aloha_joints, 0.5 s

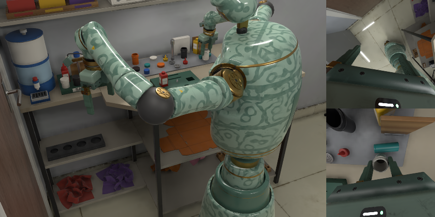R joints 66 95 -75 95 108 -79 -126, 372 -603 65, 12 -9 -99, -50 -86 1, 42. L joints 143 70 -111 101 162 -139 84, 413 410 324, 0 0 -100, 0 -100 0, 110. Torso joints 326. Base. Camera -135 1150 889, 34 -76 -56, -92 -39 -3
[2.497, 1.222, -1.945, 1.760, 2.835, -2.429, 1.474, 1.00, 1.154, 1.665, -1.310, 1.661, 1.887, -1.370, -2.196, 0.38, 0.326, 0.000, 0.000, 0.000]

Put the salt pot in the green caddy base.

[2.497, 1.223, -1.945, 1.760, 2.834, -2.429, 1.474, 1.00, 1.277, 1.718, -1.317, 2.004, 1.887, -1.550, -1.840, 0.36, 0.326, 0.000, 0.000, 0.000]
